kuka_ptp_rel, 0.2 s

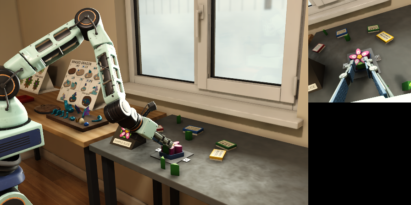R joints 19 57 -46 121 120 74 36, 457 -346 871, 77 -2 -64, -3 -100 0, 30. Torso joints 367. Base. Camera -398 -1093 1343, 71 66 -27, 67 -74 -4

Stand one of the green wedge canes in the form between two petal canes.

PTP_REL {A1 -0.05, A2 0.03, A3 -0.02, A4 -0.10, A5 -0.14, A6 -0.17, A7 0.16}
GRIP(0.3)
